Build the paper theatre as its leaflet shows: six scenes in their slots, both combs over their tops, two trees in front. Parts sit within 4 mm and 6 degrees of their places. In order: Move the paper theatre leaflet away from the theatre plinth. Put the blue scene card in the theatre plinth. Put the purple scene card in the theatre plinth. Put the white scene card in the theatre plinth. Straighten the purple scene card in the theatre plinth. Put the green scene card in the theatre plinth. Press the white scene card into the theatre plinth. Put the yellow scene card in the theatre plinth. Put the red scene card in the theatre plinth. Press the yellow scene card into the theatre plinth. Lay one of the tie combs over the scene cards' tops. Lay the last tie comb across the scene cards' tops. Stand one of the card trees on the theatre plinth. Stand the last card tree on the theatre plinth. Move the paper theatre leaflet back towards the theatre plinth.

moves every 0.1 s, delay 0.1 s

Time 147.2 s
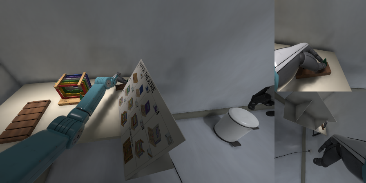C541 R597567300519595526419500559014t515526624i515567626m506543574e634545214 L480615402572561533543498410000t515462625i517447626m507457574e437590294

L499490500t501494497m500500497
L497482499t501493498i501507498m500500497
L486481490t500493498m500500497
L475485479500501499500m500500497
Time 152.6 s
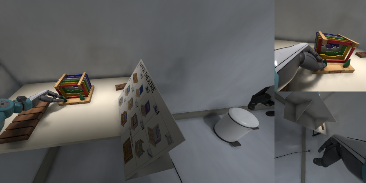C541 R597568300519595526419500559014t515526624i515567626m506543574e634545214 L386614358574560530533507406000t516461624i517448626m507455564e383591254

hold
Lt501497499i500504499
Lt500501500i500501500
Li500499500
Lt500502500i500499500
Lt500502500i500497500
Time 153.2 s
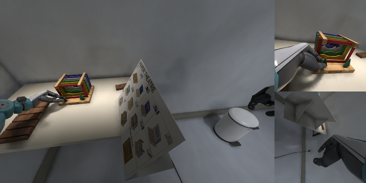C541 R597568300519595526419501559014t515526624i515567626m506543574e634545214 L386615358574560530533507406000t516463624i517447626m507455564e383591254

Lt500502500i499495501
L501500499i499494501
Lt500499500i499494500
L500500500t500498500i500495500
Li500495499
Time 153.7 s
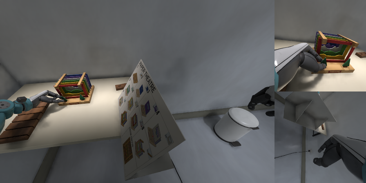C541 R597568300519595526419500559014t515526624i515567626m506543574e634545214 L386615358574560530533507406000t516464624i516444627m507455564e383591253

Li500493499
Li500497498m500501502
Li500500499m500501505
Lt499501500i499503500m500500504
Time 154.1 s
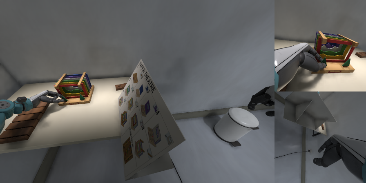C541 R597568300519595526419500559014t515526624i515567626m506543574e634545214 L386615358574560530533507406000t516462624i517440625m507456565e383591254

Lm500500504
L500500499m499499504
L499500499i500501500
L497500499m500500502
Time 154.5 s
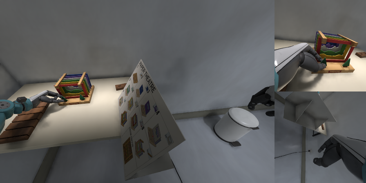C541 R597568300519595526419500559014t515526624i515567626m506543574e634545214 L386615358574560530533507406000t515463624i516443626m506456571e383591253

L493499499m500500502
L488497498
L483495496
L480494493m500501501
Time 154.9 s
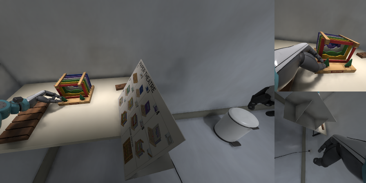C541 R597568300519595526419500559014t515526624i515567626m506543574e634545214 L382614357574560530533507406000t515463624i516443626m506456573e383590254

L479491490
L479488489
L482484486
L486478481
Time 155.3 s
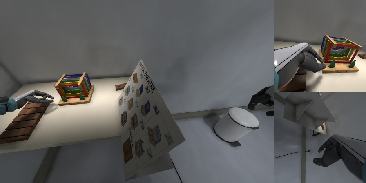C541 R597568300519595526419500559014t515526624i515567626m506543574e634545214 L374610353574560530533507406000t515463624i516443626m506457574e380587253

L490476479
L494479481
L497486487
L499494494
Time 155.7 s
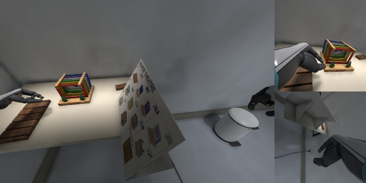C541 R597568300519595526419500559014t515526624i515567626m506543574e634545214 L370600344574560530533507406000t515463624i516443626m506457574e376584245

hold
hold
L512492506498501503500t500503500i500497500
L525483512496502507500t500507500i499493500
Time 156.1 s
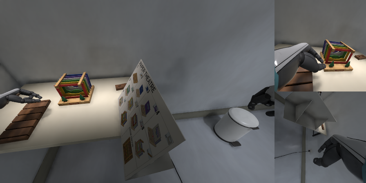C541 R597568300519595526419501559014t515526624i515567626m506543574e634545214 L370599344574560530533507406000t515463624i516443626m506457574e376584245

R500500500 L536474517495502511500t500507500
L542471521494503512500
L542472522494503512500e487461518
L539475521494503512500e490458521
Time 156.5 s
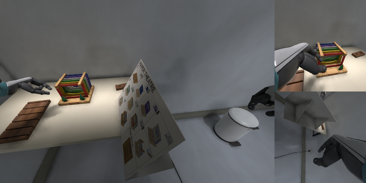C541 R597568300519595526419501559014t515526624i515567626m506543574e634545214 L386589352564573522528504404008t515470624i515437625m506457574e372575247

L532484524496502509500e500475527
L523494528
L517505528
L511512522
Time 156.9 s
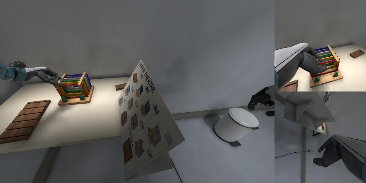C541 R597568300520595526419501559014t515526624i515567626m506543574e634545214 L397585362557581516525502403009t515470624i515436626m506457574e372565259

L506510512
L502505504
hold
hold
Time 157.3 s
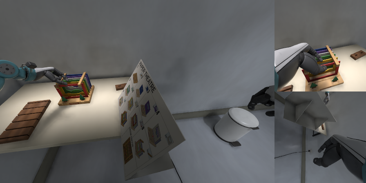C541 R597568300519595526419501559014t515526624i515567626m506543574e634545214 L400588367557581516525502403009t515470624i515436626m506457574e376569265

hold
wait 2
L500506501
L500511501
L500512501
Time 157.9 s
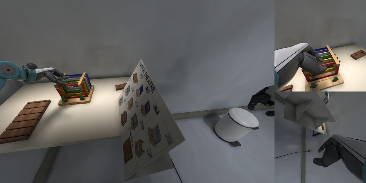C541 R597568300519595526419500559014t515526624i515567626m506543574e634545214 L400590367557581517525502403009t515470624i515436626m506457574e376570265

L500509500
L500505499
L501502498
L500500498
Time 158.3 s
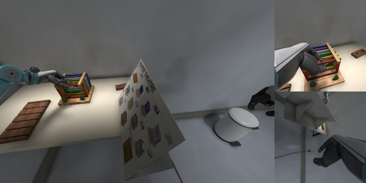C541 R597568300519595526419500559014t515526624i515567626m506543574e634545214 L400593367557580517526502403009t515470624i515436626m506457574e376571264

L500500497
hold
L501500498
hold
